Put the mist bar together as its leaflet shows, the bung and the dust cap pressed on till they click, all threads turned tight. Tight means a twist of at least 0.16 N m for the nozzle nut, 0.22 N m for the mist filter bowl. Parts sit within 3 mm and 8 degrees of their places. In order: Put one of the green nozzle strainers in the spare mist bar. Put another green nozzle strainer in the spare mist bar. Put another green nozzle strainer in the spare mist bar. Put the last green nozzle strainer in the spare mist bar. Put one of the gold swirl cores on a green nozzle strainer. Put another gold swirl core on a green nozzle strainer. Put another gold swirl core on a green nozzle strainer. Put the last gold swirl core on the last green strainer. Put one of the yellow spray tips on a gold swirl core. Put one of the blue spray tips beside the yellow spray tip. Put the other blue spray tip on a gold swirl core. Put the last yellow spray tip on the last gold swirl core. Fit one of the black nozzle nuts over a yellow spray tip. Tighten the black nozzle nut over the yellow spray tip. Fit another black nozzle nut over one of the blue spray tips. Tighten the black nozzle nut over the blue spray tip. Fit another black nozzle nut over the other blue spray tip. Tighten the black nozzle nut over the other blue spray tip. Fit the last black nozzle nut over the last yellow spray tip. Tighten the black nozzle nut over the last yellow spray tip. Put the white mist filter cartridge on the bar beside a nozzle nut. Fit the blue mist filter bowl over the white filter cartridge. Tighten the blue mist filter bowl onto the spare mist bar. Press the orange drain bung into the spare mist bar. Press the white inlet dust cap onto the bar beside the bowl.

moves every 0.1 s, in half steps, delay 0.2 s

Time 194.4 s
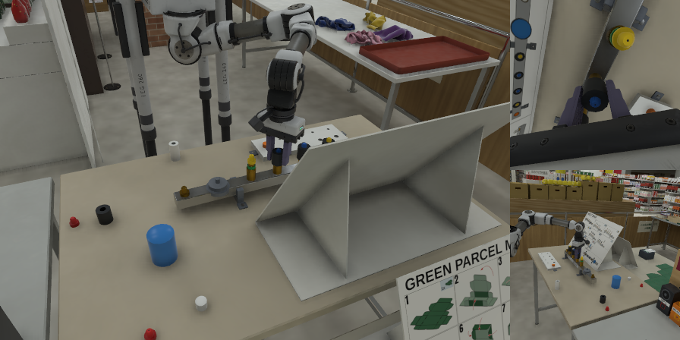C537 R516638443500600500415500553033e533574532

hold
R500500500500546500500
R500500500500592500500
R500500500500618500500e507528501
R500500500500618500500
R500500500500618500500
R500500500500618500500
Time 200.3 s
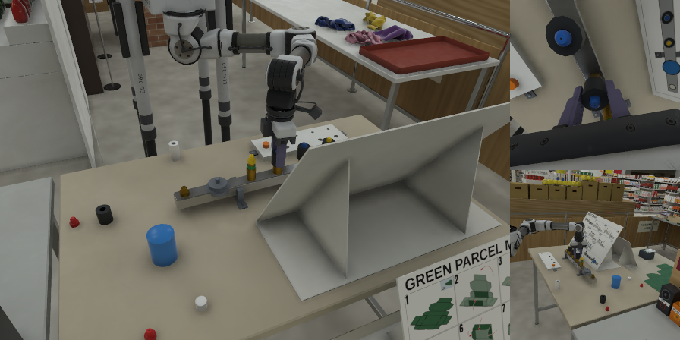C537 R516639443500600500508500400033e536590531

R500502500501596498500
R500502500501596498500e500510494
R500502500503594500500
R501502498501586498500
R501500498501574498500
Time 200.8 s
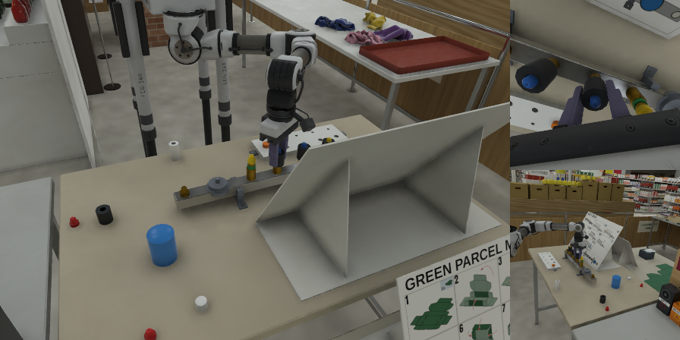C537 R516639443500600499433499426033e536592531

R501500498501546498500
hold
hold
R500500497501502498500
hold
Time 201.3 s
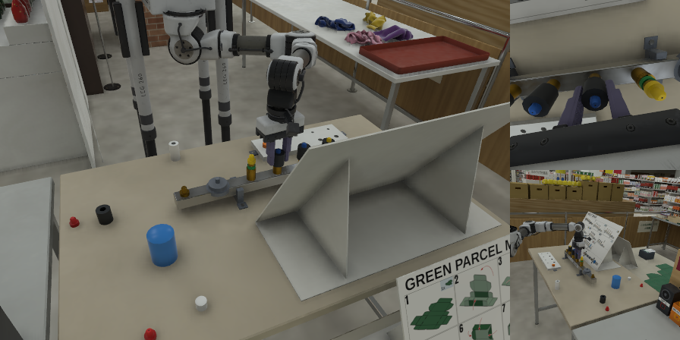C537 R516639443499600500412499453033e536593531

R500500497501502498515
hold
hold
hold
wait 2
R502492501500496500500
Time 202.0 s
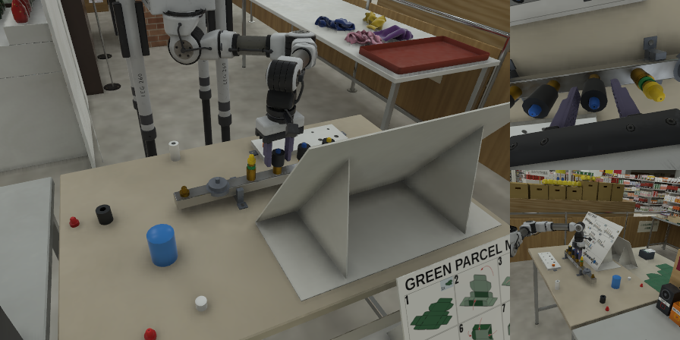C537 R516639442500600500411500454048e536592531

R500480500500488500500
R499454502500474500500
R496424499500458500500e493432499
R475418492500446500500e488420490
R438440481500440500500e483436470
R405478469500438500503
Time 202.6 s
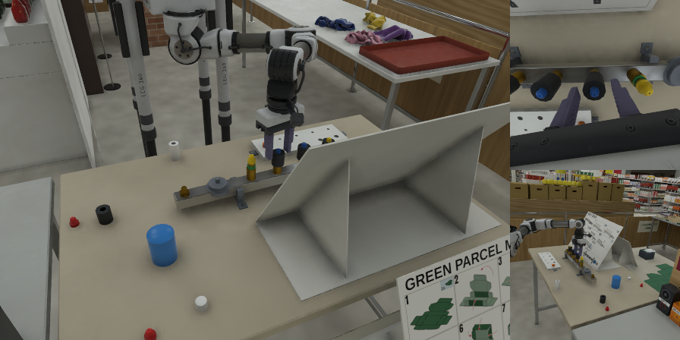C537 R515626442500600500427500432048e535581530

R392504463500438500500
R389516463500438500500
R391520465499438502500
R391522465499438502500
R392522463499436502500
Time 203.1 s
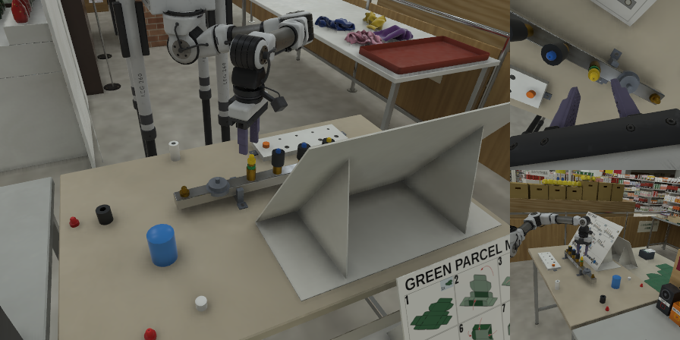C537 R492624435500600500467501406050e529575515

R391520465497436500500
R391522465497436500500
R391522465499438502500
R392522463499438502500
R392522463500438500500
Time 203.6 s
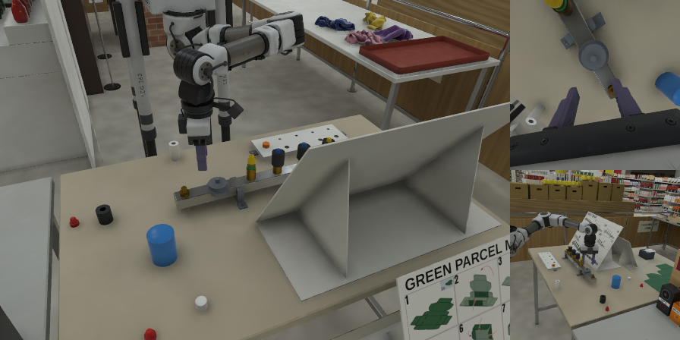C537 R462631425500600500526500403051e518572496

R391520465500436500500
R391520465499436502500
R391520465497438500500
R392522463497438500500
R392522463499438502500
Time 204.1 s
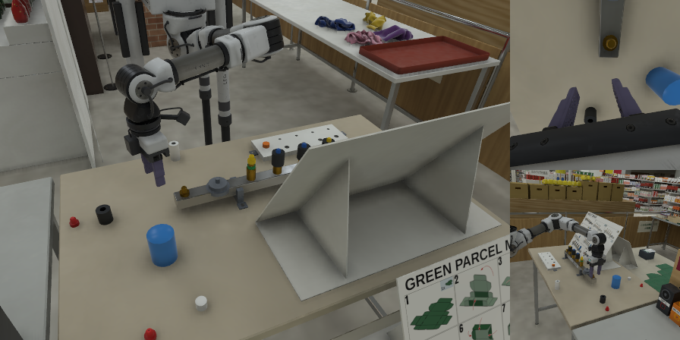C537 R437636417500600500569500427051e501571478

R404528468499442502500
R421534475499450502500
R448536484497464500500
R474532491500480500500
R490522497500492500500
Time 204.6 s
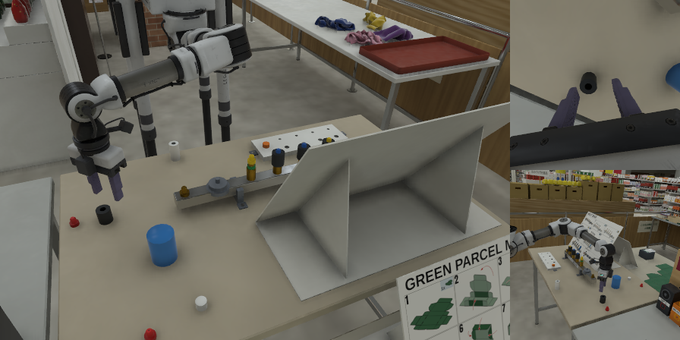C537 R413643409500600500595500468051e483574466

R498510499
hold
hold
hold
R500514500
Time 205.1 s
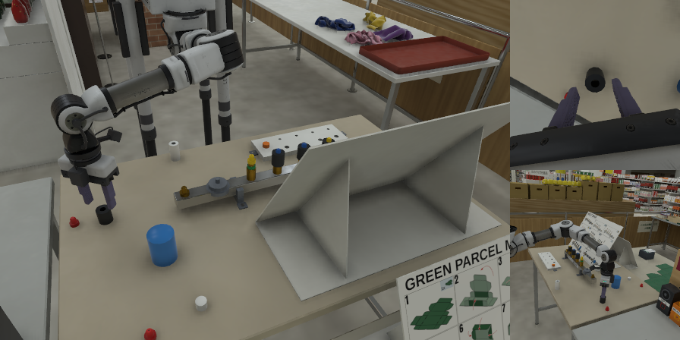C537 R411646408500600500596500474051e481575465

R500528503
R500544503
R500550500
R500544500
R500528500499500502473
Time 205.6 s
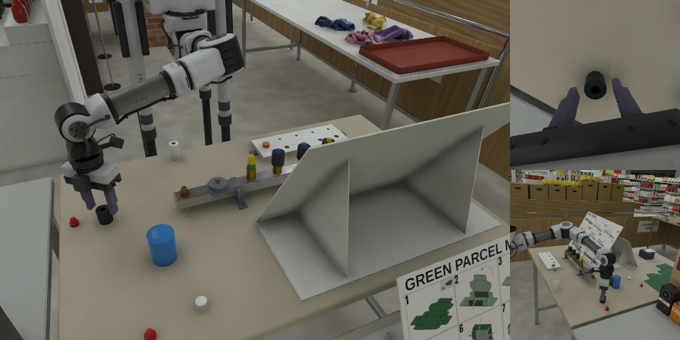C537 R411654409500600500596500473051e482579464

R500512500
hold
R500500500
hold
hold
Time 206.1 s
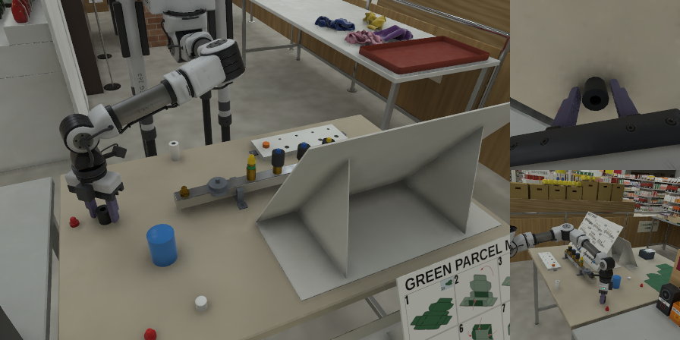C537 R411658409500600500596500474034e482581464

R500498500
R500486500
R504468501500494500500
R520442507500470500500
R544424514500440500500
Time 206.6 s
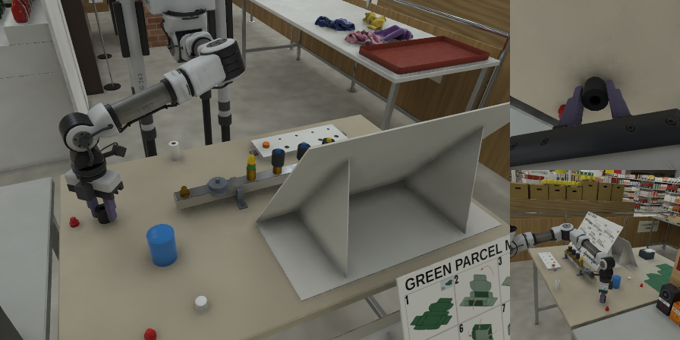C537 R411655409499600500597500475033e482579464

R568424522500420500500
R589440529501414498500e566458552
R602454532503412500500e578474559
R608462534502412501500e583492563
R610466534500412500500e580496566
